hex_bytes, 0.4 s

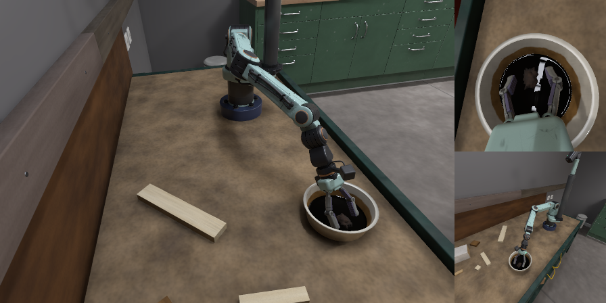R 255 531 443, 33 79 -52, -84 0 -54, 56. Camera 1293, -2 60 80, 100 4 0

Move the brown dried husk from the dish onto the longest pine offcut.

8D37FC66F800800800656
